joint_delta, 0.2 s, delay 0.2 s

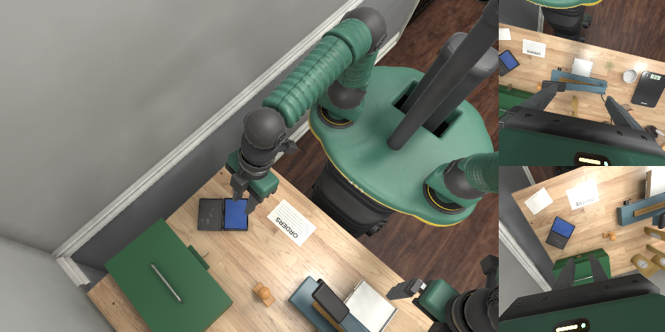R joints -12 10 -9 84 3 72 7, 526 -157 315, 24 3 -97, 7 100 5, 32. L joints 7 18 0 57 0 106 -7, 475 249 397, 0 0 -100, 0 100 0, 110. Torso joints 756. Base. Camera 700 28 1086, -30 -28 -91, -70 72 0

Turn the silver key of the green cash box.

R504456495795486086504501 L500501500499500500500500 B500500500
